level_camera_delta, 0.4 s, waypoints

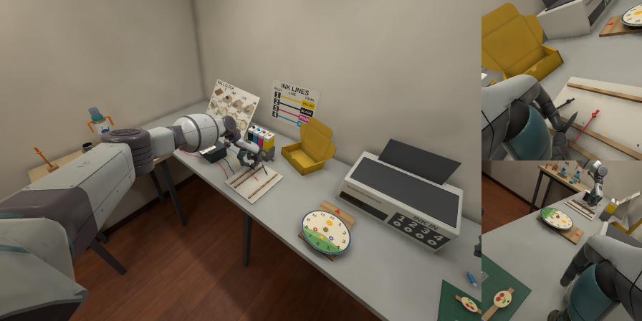R 740 581 234, -8 99 -9, -84 -2 55, 27, tips 22 25 153, 22 90 155, 9 54 93. L 48 678 735, 1 99 -10, -99 0 -14, 0, tips 24 -45 134, 27 -70 135, 9 -55 80. Base. Camera 718, 0 66 75, 100 0 0

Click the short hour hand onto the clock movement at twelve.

R500500500500500500501t500500500i500500500m500500500 L566469409499449501500t501493497i501506497m500500500 B500500500
